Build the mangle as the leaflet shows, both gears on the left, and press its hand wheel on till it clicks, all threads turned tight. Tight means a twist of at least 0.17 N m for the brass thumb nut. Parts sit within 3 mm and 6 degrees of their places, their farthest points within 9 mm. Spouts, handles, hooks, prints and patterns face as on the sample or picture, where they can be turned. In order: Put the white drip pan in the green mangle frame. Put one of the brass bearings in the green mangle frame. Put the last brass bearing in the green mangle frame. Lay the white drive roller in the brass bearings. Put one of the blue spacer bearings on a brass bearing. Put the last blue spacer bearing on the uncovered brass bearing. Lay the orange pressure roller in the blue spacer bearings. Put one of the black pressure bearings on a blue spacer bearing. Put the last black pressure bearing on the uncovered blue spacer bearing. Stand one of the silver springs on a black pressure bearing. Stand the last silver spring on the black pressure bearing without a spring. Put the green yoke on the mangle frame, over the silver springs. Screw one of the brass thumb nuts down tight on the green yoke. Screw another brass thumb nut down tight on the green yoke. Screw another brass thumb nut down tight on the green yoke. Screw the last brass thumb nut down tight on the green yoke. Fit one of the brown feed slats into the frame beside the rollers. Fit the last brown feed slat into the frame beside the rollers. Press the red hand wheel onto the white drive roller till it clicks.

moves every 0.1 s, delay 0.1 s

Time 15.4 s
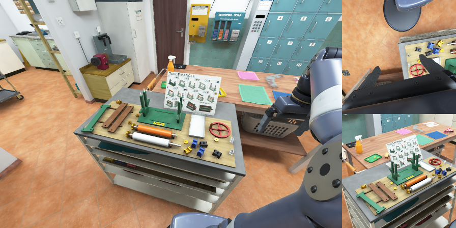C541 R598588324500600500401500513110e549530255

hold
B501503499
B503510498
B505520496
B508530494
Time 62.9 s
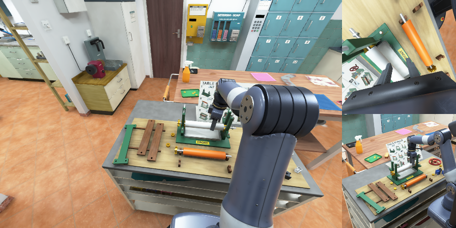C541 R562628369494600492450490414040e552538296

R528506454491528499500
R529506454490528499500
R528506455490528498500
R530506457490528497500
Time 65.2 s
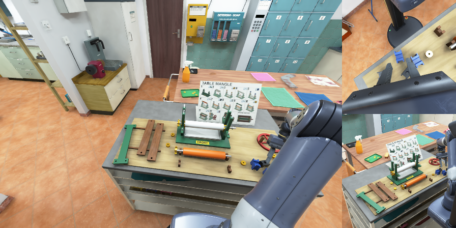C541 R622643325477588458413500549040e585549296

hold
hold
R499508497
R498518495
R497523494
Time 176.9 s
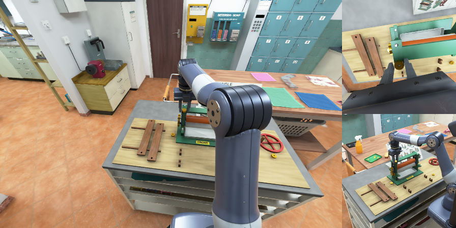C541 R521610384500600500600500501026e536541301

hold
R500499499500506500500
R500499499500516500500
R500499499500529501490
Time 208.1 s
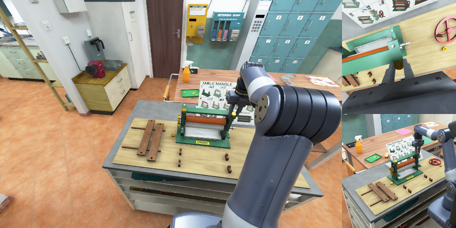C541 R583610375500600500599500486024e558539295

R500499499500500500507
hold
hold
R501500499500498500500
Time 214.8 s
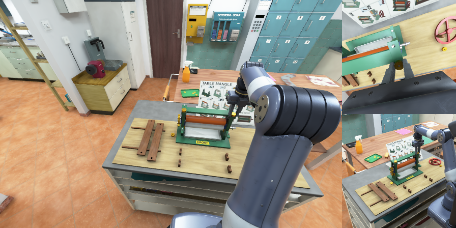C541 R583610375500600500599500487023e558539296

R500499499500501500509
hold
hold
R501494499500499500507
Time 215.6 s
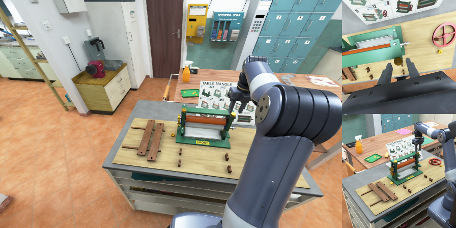C541 R584604375500600500600500502039e558538295

R529510486500457500500
R535524482500456500500
R536528482500456500500
R536528482500455500500
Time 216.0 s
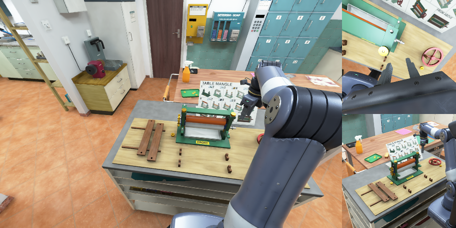C541 R597609369500600500579500561039e562538293

R537528482500455500500
R537527482501456500500
R536527482501456500500
R536527482500455499500
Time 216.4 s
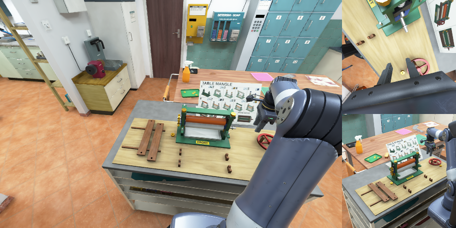C541 R613622361500600501524499597039e569539292

R536528482500455499500
R536528482500455500500
R536527483500455500500
R535527483500456499500
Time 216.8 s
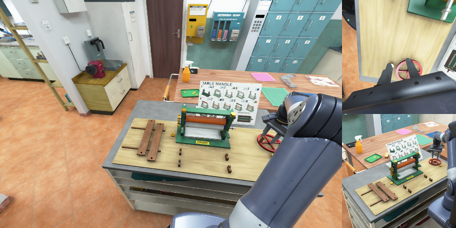C541 R629634354499600501458499591039e577543293

R534527483500457499500
R529524485500464499500
R520520490500476499500
R510513495500486500500
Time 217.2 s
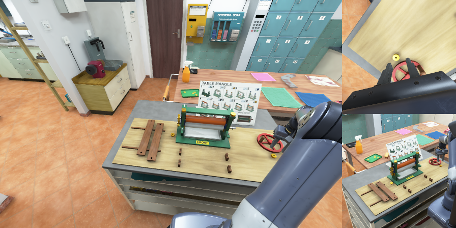C541 R643646347500600501415499553039e587549294

R503505498
hold
R499499499
hold
R500504499
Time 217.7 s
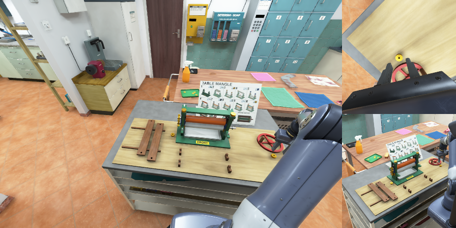C541 R644648346500600501411499546039e589551295

R500513500500501499500
R499521499500502499500
R499524499
R499521499
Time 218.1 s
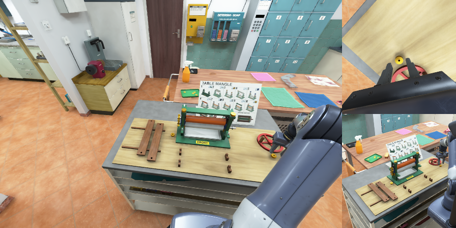C541 R644655346500600501412500548039e591552296

R500514500
R500508500
hold
hold
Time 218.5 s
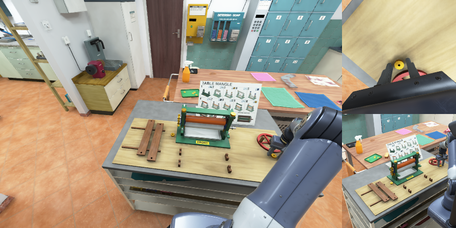C541 R644661346501600501412500548039e593555298

R499499499500500500479
hold
hold
hold
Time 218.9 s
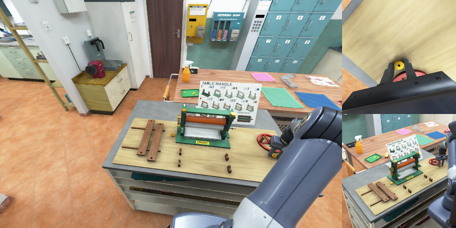C541 R644661346500600501412500548025e593555298

hold
R500499499501500500492
hold
R499499499500500500500
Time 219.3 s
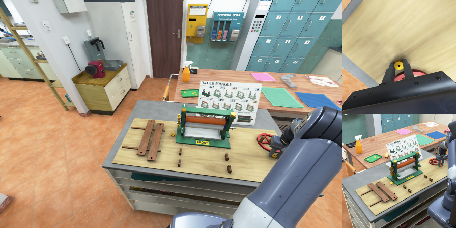C541 R644661346500600501412500548023e593555298

hold
hold
R500499500
R500498500500499500500
R497490501500496500500
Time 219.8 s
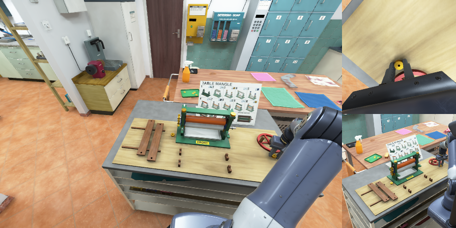C541 R644661346500600501412500548023e593555298

R494480503500491500500
R489473507500482500500
R483469511500473500500
R478466515500464500500
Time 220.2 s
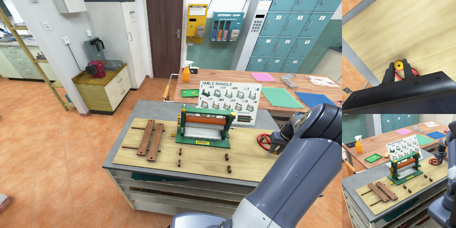C541 R641652349500600501404500528023e589552297

R475465516500458500500
R473465517500455500500
R473465518500455500500
R473465518500455500500
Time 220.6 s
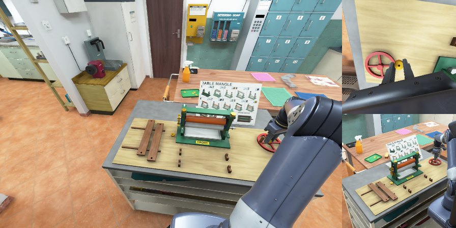C541 R630637356500600501406501466023e581546296

R473466518500455500500
R473468518500455501500
R471469519500455501500
R471471520500456500500
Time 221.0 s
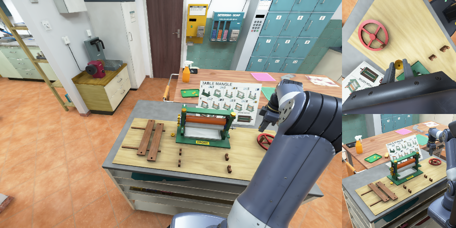C541 R618622365500600501448500415023e574543296

R469472521500455500500
R468475521500455500500
R467477522500455500500
R467478522500456500500
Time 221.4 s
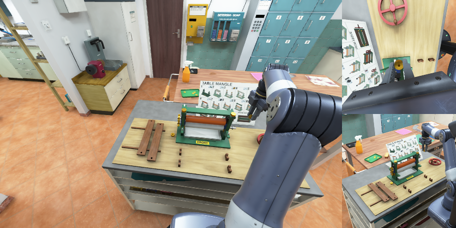C541 R604611374500600500514500401023e568542298

R467479522500456501500
R468483522500457501500
R469488521501459500500
R477498515501469500500
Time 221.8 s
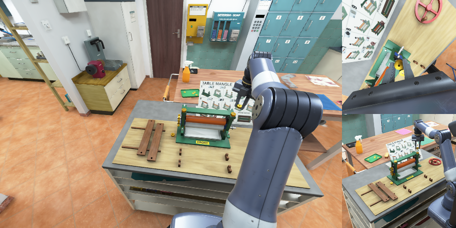C541 R590603384500600500572500430023e563545304

R487506508500482501500
R494506503500492501500
hold
hold
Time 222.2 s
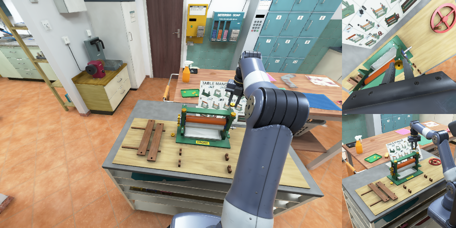C541 R585604388499600500586500449023e561546307

hold
R501502499
R501505499
R501507499
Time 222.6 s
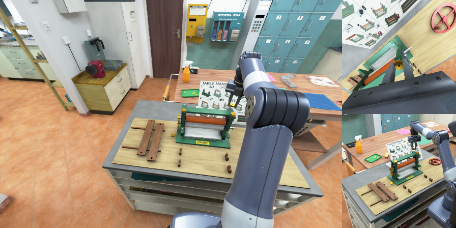C541 R585605388499600500586501449023e561546307

R501508499
R500508499
R500507499500502499500
R500504499500513499500
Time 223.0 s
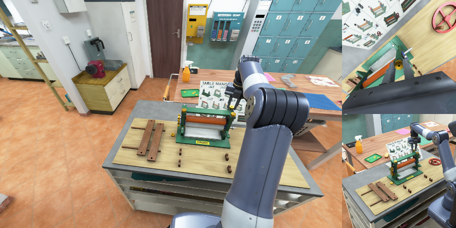C541 R585609388500600500586500449023e561546307

R500501499501526500500
R500500499500540500504
R500500499500550500500
R500500499500555500500
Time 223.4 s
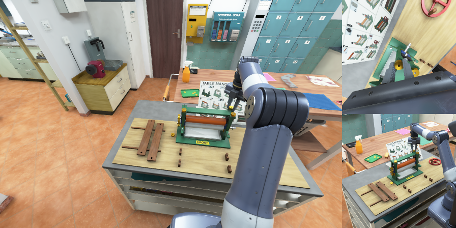C541 R585609388500600500554500416022e561546307

R500500499500556500500
R500500499500555500500
R500500499500555500500
R500500499500556500500
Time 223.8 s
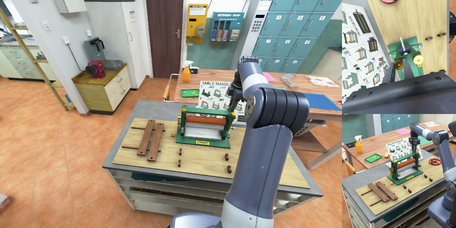C541 R585609388500600500475500403022e561546307

R500500499500556500500
R500500499500555500500
R500500499500555500500
R500500499500556500500
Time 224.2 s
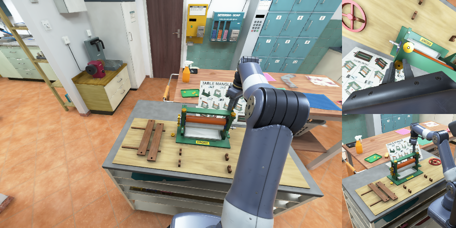C541 R585609388500600500412500453022e561546307

R500500499500556500500
R500500499500555500500
R500500499500554500500
R500500499500555500500
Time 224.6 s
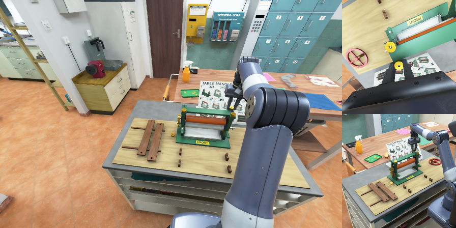C541 R585609388500600500406500534022e561546307

R500500499500556500500
R501500499500556500500
R501500499500556500500
R501500499500555500500
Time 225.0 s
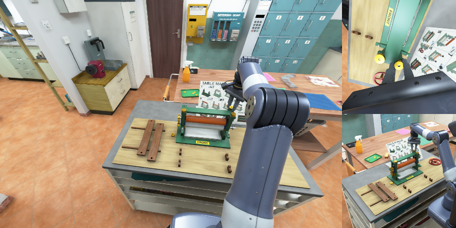C541 R585609388500600500462499592022e561546307

R501500499500555500500
R501500499500556500500
R501500499500556500500
R501500499500556500500
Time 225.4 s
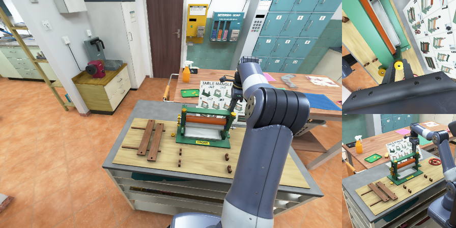C541 R585609388500600501543500590022e561546307

R501500499500555500500
R501500499500555500500
R500500499500553500500
R500500499500545500500
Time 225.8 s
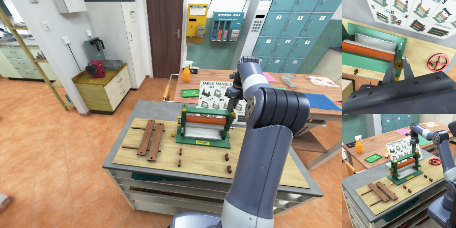C541 R585609388500600501596500529022e561546307

R500500499500534500500
R500500499500519500500
hold
hold
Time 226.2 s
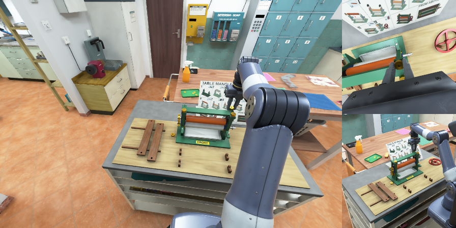C541 R585610388500600501599500488022e561546307

R500500499500500500510
R500500499500500500508
hold
hold
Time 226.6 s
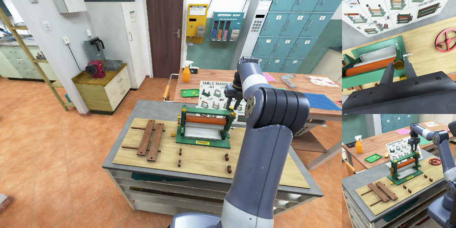C541 R585610388500600501599500488030e561546307

R501499499500497500500
R501499499500485500500
R500499498500470500500
R500499498500457500500
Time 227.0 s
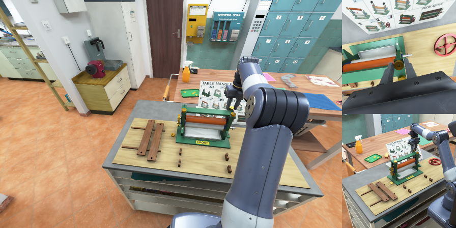C541 R585610388500600500600500504030e561546307

R500499499500450500500
R500500499500445500500
R500500499500445500500
R500499499500445500500
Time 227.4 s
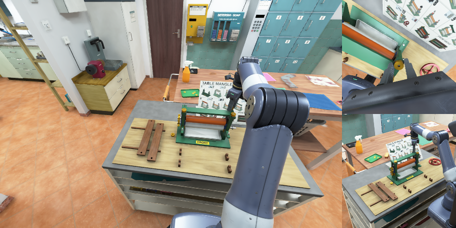C541 R585610388500600500570500571030e561546307

R500499499500445500500
R500499499500444500500
R500499499500445500500
R500499499500445500500
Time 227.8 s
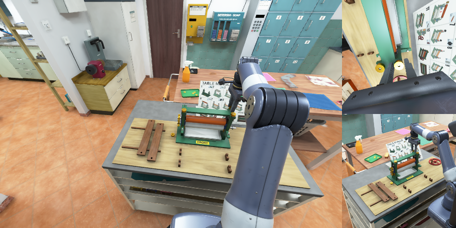C541 R585610388500600500495500600030e561546307

R500499499500444500500
R500499499500445500500
R501500499499445500500
R501500499499445500500
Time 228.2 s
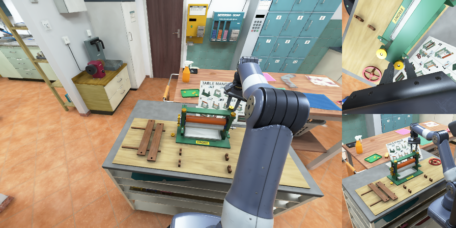C541 R585610388500600501423500563030e561546307

R500499499500445501500
R500499498500445501500
R500499498500445500500
R500499499500445500500
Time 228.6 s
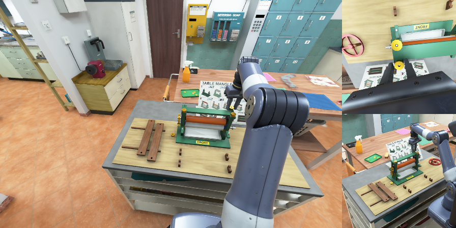C541 R585610388500600500401500486030e561546307

R500499499500444500500
R500500499500444500500
R500500499500446500500
R500499499500444500500
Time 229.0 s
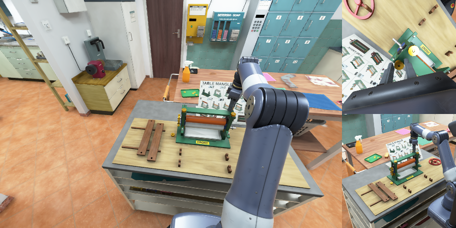C541 R585610388500600500444500417030e561546307

R500499499500444500500
R500499499500445500500
R500499499500445501500
R500499499500444501500
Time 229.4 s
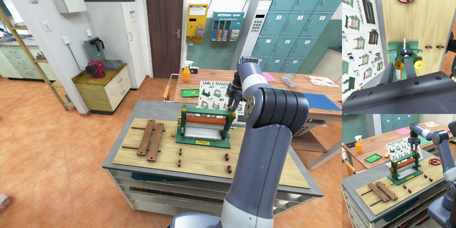C541 R585610388500600500523500403030e561546307

R501500499501446500500
R500499499501453500500
R500499498500462500500
R500499499500478500500
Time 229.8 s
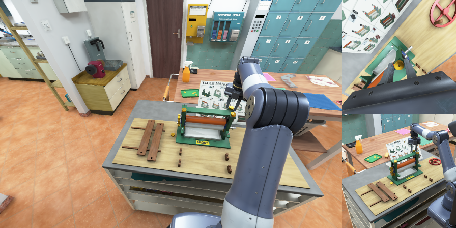C541 R585610388500600500583500444030e561546307

R500500499500493500500
hold
R500499499500500500488
hold
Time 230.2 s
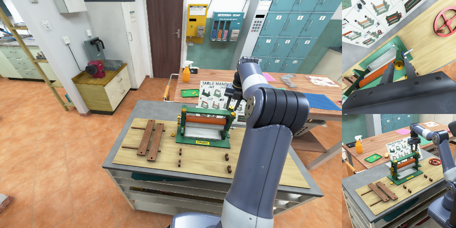C541 R585610388500600500589500455029e561546307

hold
hold
R500499499500503500500
R500499499500515500490
R500499499500530500500
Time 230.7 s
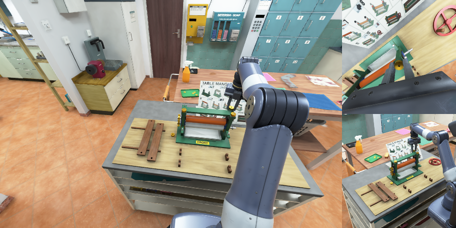C541 R585610388500600500587500451024e561546307

R500499499500543500500
R500499499500551500500
R500499499500555500500
R500499499500555500500
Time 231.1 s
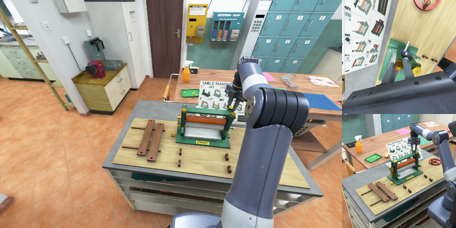C541 R585610388500600500538500408024e561546307

R500499499500555500500
R500499499500555499500
R500499499500554499500
R500499499500555500500
